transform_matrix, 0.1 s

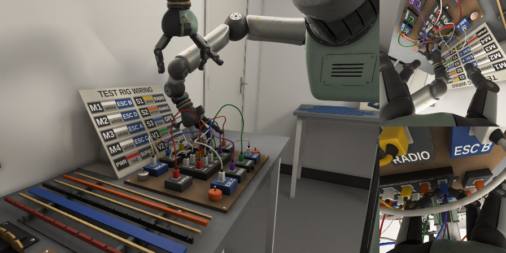R 447 2 66, -53 -9 -84, 1 -100 10, 9, tips 0 -10 143, 23 96 135, 0 16 147, -23 95 135. L 439 186 336, 17 -34 -92, 79 61 -8, 92, tips 0 56 145, 23 -103 129, 0 -54 147, -23 -103 128. Base. Camera 73 780 317, 49 -85 -21, -87 -50 0
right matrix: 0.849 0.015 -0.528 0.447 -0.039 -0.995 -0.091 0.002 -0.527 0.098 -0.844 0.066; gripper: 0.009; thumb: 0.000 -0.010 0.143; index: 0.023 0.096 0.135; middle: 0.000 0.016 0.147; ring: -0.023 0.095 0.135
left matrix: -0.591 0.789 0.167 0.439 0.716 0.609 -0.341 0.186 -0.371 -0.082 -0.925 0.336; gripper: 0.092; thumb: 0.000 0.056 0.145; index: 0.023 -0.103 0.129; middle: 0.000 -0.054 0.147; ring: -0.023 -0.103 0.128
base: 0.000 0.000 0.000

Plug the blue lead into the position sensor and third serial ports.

right matrix: 0.850 0.014 -0.527 0.446 -0.039 -0.995 -0.090 0.002 -0.526 0.097 -0.845 0.060; gripper: 0.000; thumb: 0.000 0.015 0.128; index: 0.023 0.089 0.140; middle: 0.000 -0.027 0.118; ring: -0.023 0.088 0.140
left matrix: -0.591 0.789 0.167 0.440 0.716 0.609 -0.342 0.186 -0.371 -0.082 -0.925 0.336; index: 0.023 -0.105 0.127
